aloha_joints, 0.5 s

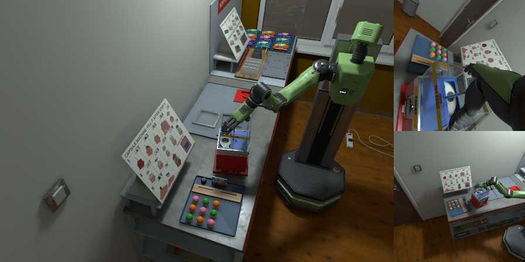R joints 65 35 71 -103 -2, 604 -514 268, -14 -22 -96, 86 -50 -1, 96, tips 15 -29 112, 21 130 107, 5 131 108, -9 131 103. Torso joints 619. Base. Camera 1659 -313 1210, -69 -27 -67, -35 94 -2
[1.128, 0.603, 1.244, -1.799, -0.040, 1.00, 0.015, -0.029, 0.112, 0.021, 0.130, 0.107, 0.005, 0.131, 0.108, -0.009, 0.131, 0.103, 0.619, 0.000, 0.000, 0.000]

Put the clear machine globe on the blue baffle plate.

[1.114, 0.608, 1.246, -1.792, -0.041, 1.00, 0.023, -0.058, 0.081, 0.042, 0.148, 0.088, 0.004, 0.131, 0.108, -0.037, 0.142, 0.092, 0.619, 0.000, 0.000, 0.000]
